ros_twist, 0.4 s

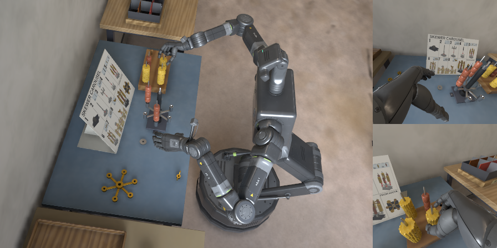R 577 -296 153, 40 48 -79, 77 -64 0, 32, tips 15 14 124, 15 79 126, 7 44 74, -10 40 66, -22 39 60. L 484 219 216, 12 -69 -72, -99 -17 0, 96, tips 15 12 123, 21 -106 124, 4 -106 125, -13 -107 122, -28 -104 102. Base. Camera 463 1163 1626, -3 -58 -81, -99 -11 11

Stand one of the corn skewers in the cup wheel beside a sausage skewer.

right_twist: {linear: {x: -0.003, y: 0.004, z: -0.001}, angular: {x: 0.00, y: 0.00, z: 0.00}}
right_gripper: {position: 0.028}
right_thumb: {thumb_x: 0.000, thumb_y: 0.012, thumb_z: 0.000}
right_index: {index_x: 0.000, index_y: -0.012, index_z: 0.000}
right_middle: {middle_x: 0.000, middle_y: 0.000, middle_z: 0.000}
right_ring: {ring_x: 0.000, ring_y: 0.000, ring_z: 0.000}
right_little: {little_x: 0.000, little_y: 0.000, little_z: 0.000}
left_twist: {linear: {x: 0.000, y: 0.000, z: 0.000}, angular: {x: 0.00, y: 0.00, z: 0.00}}
left_gripper: {position: 0.096}
left_thumb: {thumb_x: 0.000, thumb_y: 0.000, thumb_z: 0.000}
left_index: {index_x: 0.000, index_y: 0.000, index_z: 0.000}
left_middle: {middle_x: 0.000, middle_y: 0.000, middle_z: 0.000}
left_ring: {ring_x: 0.000, ring_y: 0.000, ring_z: 0.000}
left_little: {little_x: 0.000, little_y: 0.000, little_z: 0.000}
cmd_vel: {linear: {x: 0.000, y: 0.000}, angular: {z: 0.000}}
